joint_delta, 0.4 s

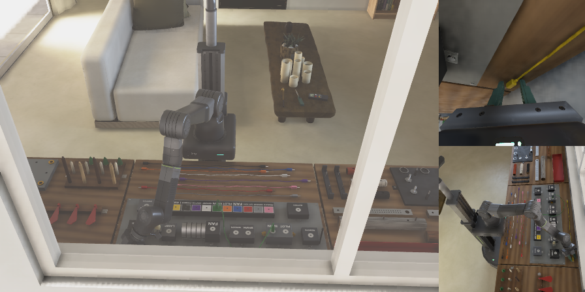R joints 15 76 63 -69 24 -81, 765 -299 16, 37 -50 -79, 80 60 0, 33. Torso joints 524. Base. Camera 1779 117 1422, -78 -3 -63, -4 100 0

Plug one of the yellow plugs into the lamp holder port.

R500502498501500499467 B500500500
